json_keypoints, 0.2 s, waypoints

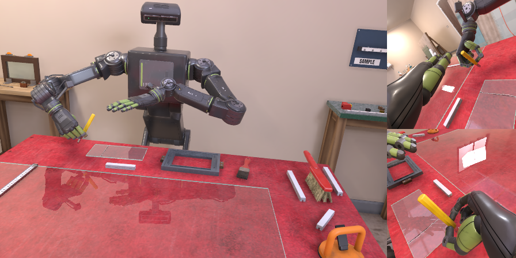R 465 -205 86, -44 44 -79, 80 58 -12, 6, tips 17 28 107, 20 52 107, 7 45 62, -10 43 56, -22 42 51. L 404 -51 143, 33 -33 -88, -63 62 -47, 29, tips 55 -104 75, 27 -143 97, 5 -153 102, -18 -145 97, -40 -124 84. Base. Camera 1629 316 593, -93 -8 -35, -10 99 7
{"right": {"points": [517.3, -257.6, 180.1, 454.6, -212.3, 87.4, 475.2, -197.4, 84.3], "thumb": [16.8, 28.2, 106.9], "index": [20.4, 52.4, 107.4], "middle": [6.7, 45.1, 62.4], "ring": [-10.3, 43.3, 55.8], "little": [-22.0, 41.8, 50.5]}, "left": {"points": [363.8, -11.4, 249.1, 388.1, -35.3, 131.4, 419.3, -65.8, 154.4], "thumb": [55.3, -103.9, 74.7], "index": [27.1, -143.2, 96.9], "middle": [4.7, -153.2, 101.7], "ring": [-17.7, -144.9, 97.4], "little": [-39.9, -124.3, 83.8]}, "base": [0.0, 0.0, 0.000]}

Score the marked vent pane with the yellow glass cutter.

{"right": {"points": [506.0, -273.5, 190.2, 458.1, -241.7, 84.4, 474.9, -231.2, 81.8], "thumb": [16.2, 32.4, 105.0], "index": [20.9, 43.0, 101.4], "ring": [-10.8, 43.6, 55.3], "little": [-21.3, 40.9, 51.1]}, "left": {"points": [363.6, -11.4, 249.1, 387.9, -35.4, 131.5, 419.1, -65.9, 154.5], "thumb": [55.4, -104.3, 75.0], "index": [26.9, -143.8, 96.5], "ring": [-18.2, -145.3, 97.6], "little": [-39.7, -124.4, 84.1]}, "base": [0.0, 0.1, 0.000]}
